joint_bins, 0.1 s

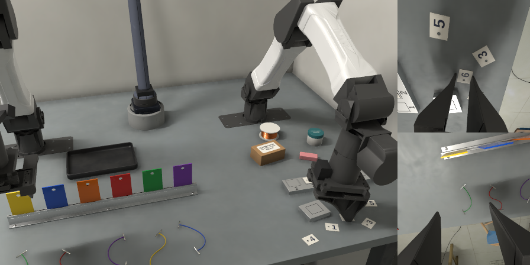R joints 0 21 78 78 89 -1, 397 -296 128, 6 1 -100, -2 100 1, 75. L joints -1 36 81 65 83 -105, 484 325 13, -3 -12 -99, 97 -25 0, 23. Camera 985 -131 582, -81 23 -53, 27 96 1

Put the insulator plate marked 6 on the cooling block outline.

128 128 128 128 128 128 255 128 128 127 128 128 128 59
